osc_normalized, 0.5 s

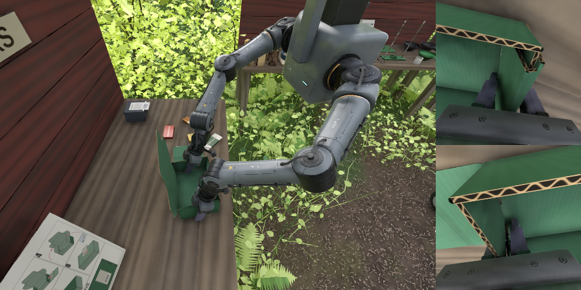R 591 61 20, 36 1 -93, -2 100 1, 14. L 586 299 24, 31 -1 -95, 0 100 -1, 40. Base. Camera 626 721 855, -19 -67 -72, -97 25 2

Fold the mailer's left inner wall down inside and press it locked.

[0.000, 0.000, 0.000, 0.000, 0.000, 0.000, 0.71, 0.036, 0.010, 0.027, 0.004, -0.057, -0.002, 0.16, 0.000, 0.000, 0.000]
